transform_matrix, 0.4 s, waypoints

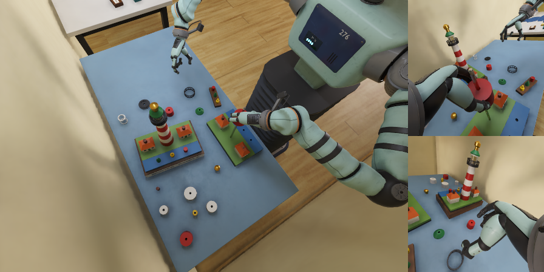R 460 -301 202, -13 42 -90, 96 30 0, 41, tips 12 3 98, 12 76 99, 5 36 62. L 398 23 225, -22 -44 -87, -89 45 0, 47, tips 12 -9 105, 18 -69 105, 4 -70 105. Base. Camera 712 222 819, -24 -31 -92, -85 52 5
right matrix: -0.268 0.955 -0.127 0.460 0.858 0.296 0.419 -0.301 0.438 0.003 -0.899 0.202; gripper: 0.041; thumb: 0.012 0.003 0.098; index: 0.012 0.076 0.099; middle: 0.005 0.036 0.062
left matrix: -0.395 -0.892 -0.222 0.398 -0.773 0.453 -0.444 0.023 0.497 -0.004 -0.868 0.225; gripper: 0.047; thumb: 0.012 -0.009 0.105; index: 0.018 -0.069 0.105; middle: 0.004 -0.070 0.105
base: 0.000 0.000 0.000

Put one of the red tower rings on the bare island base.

right matrix: -0.268 0.955 -0.127 0.459 0.858 0.296 0.419 -0.301 0.438 0.003 -0.899 0.202
left matrix: -0.394 -0.893 -0.219 0.398 -0.774 0.451 -0.444 0.023 0.495 -0.005 -0.869 0.098; gripper: 0.033; thumb: 0.014 -0.039 0.098; index: 0.018 -0.050 0.102; middle: 0.003 -0.058 0.103
